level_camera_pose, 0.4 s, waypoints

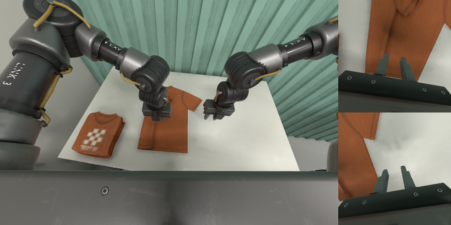R 198 513 295, -3 99 10, 100 4 -8, 33. L -48 514 289, 1 99 12, 100 0 -7, 30. Base. Head 0 58. Camera 620, 0 85 53, 100 0 0
R550628324497599510600504492033 L488628322501599512600500493030 B500500500 E500500

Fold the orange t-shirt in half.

R547638363501599516600500493033 L514639296500600496600500492030
